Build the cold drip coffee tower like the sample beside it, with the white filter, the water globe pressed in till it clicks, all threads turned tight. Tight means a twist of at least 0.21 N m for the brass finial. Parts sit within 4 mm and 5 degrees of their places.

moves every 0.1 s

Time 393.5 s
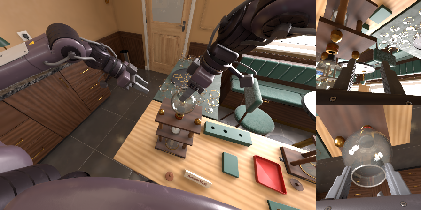C549 R526568320471594517449500414052e606507260 L490579342570571511484500599040e385541283 E511549

R500504498
R501505498
R501505498
R501504498
R501502498
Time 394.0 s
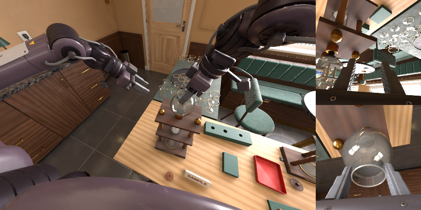C549 R526571320471594517449500414052e606508261 L490579342570571511484500599040e385541283 E511549

hold
R500499499
hold
R501500499e498498500
R501504498e499499500
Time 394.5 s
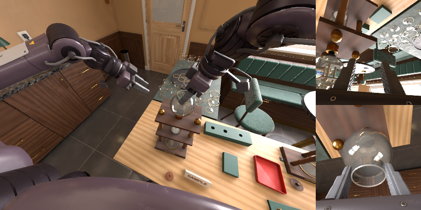C549 R526571320471594517449500414052e606508260 L490579342570571511484500599040e385541283 E511549

R501508498
R501509498
R501507499
R501508498
R501511498
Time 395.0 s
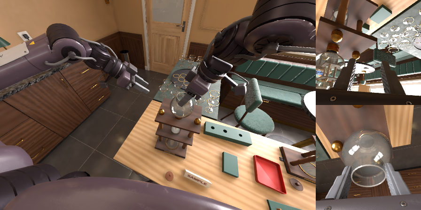C549 R526574321470594518449500414052e607509261 L490579342570571512484500599040e385541283 E511549

R501514499
R502516499
R502517498
R501517498
R501517498
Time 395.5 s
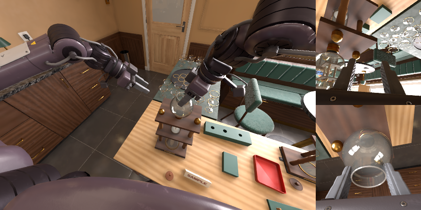C549 R526575322469593519449501414052e608510262 L490579343570571512484500599040e385541285 E511549

R501516498
R501512498
R501508498
R501503498
R501498497
R502496497
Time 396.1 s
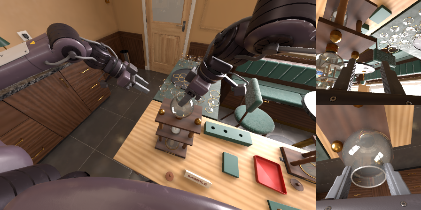C549 R526574320470594518449500414052e607509261 L490579342570571511484500599040e385541283 E511549

R502494497
R502493497
R501494497
hold
hold
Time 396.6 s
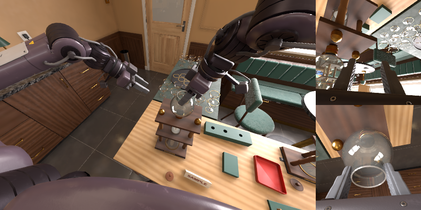C549 R526572320470594518449500414052e607509261 L490578342570571512484500599040e385541283 E511549

hold
hold
R502501498
R502503498
R502505498
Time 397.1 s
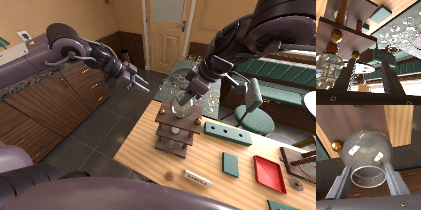C549 R526574320470594518449500414052e607509261 L490579342570571511484500599040e385541283 E511549

R502505498
hold
hold
R501501498499500499520
hold
hold
